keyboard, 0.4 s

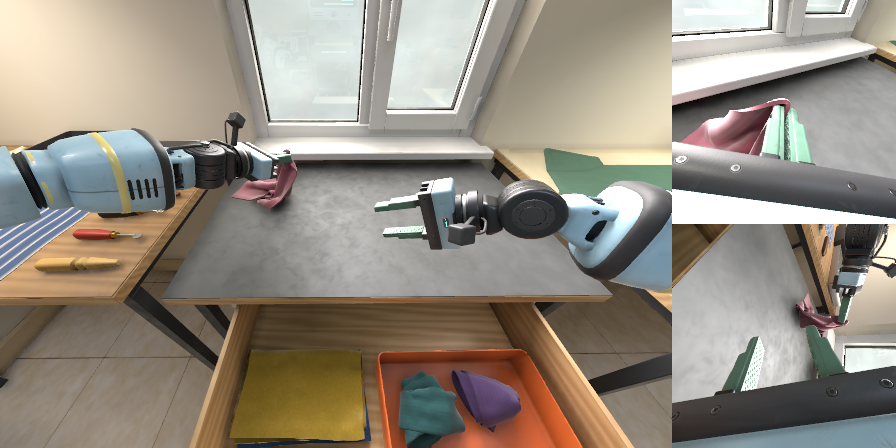R 96 287 320, -82 44 37, -37 -90 24, 49. L -135 275 552, 56 30 77, 79 9 -61, 3. Base. Head 0 43. Camera 611, 0 68 73, 100 0 0

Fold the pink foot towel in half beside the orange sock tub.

R> a1 r6 w3 i9 q3 l1 L> d7 r31 s18 i3 e9 j2 x3
